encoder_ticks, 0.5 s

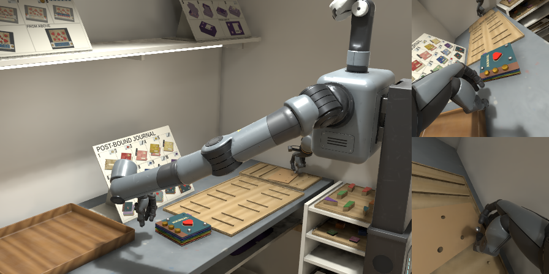R joints 41 83 -108 79 7 -26 144, 445 -622 16, 2 -2 -100, 60 -80 3, 11, tips 17 27 108, 26 66 109, 6 44 75, -13 40 67. L joints 44 47 -54 36 -62 69 77, 605 308 87, -1 0 -100, -18 98 0, 29, tips 17 -24 124, 26 -70 125, 6 -70 124, -13 -40 67. Torso joints 778. Base. Camera -353 1505 806, 50 -82 -27, -85 -53 3
2513,2996,823,2945,2131,1753,3682,11,17,27,108,26,66,109,6,44,75,-13,40,67,2548,2580,1437,2459,1338,2831,2926,29,17,-24,124,26,-70,125,6,-70,124,-13,-40,67,778,0,0,2048

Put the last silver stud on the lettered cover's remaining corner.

2501,2979,829,2921,2125,1760,3691,9,17,30,108,26,63,109,6,44,75,-13,40,67,2550,2578,1436,2456,1337,2832,2927,30,17,-24,124,26,-70,125,6,-70,125,-13,-40,66,778,0,0,2048
